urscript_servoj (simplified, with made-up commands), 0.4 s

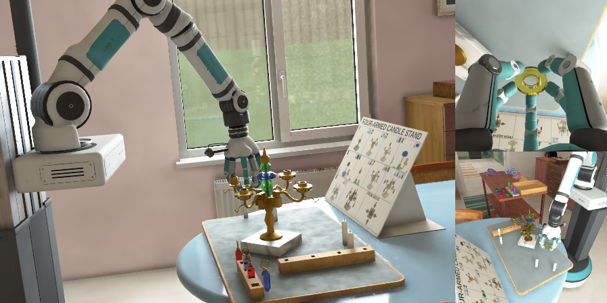R joints -36 39 105 -7 34 -7, 501 298 146, 6 -4 -100, 66 75 1, 43, tips 0 -29 146, 28 -9 146, 17 24 146, -17 24 146, -28 -9 146. Torso joints 707. Base. Camera 434 -1369 543, 1 99 -17, 100 -3 -9
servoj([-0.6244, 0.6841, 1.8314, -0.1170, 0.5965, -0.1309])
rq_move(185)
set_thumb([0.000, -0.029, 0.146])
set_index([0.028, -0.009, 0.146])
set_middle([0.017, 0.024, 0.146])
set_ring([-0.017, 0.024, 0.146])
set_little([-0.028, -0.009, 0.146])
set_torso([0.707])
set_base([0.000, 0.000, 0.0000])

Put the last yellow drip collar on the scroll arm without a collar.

servoj([-0.5170, 0.4377, 2.0180, -0.0140, 0.6819, -0.2783])
rq_move(209)
set_thumb([0.000, -0.024, 0.144])
set_index([0.020, -0.006, 0.143])
set_middle([0.012, 0.016, 0.143])
set_ring([-0.012, 0.017, 0.143])
set_little([-0.020, -0.006, 0.143])
set_base([0.000, 0.000, 0.0001])
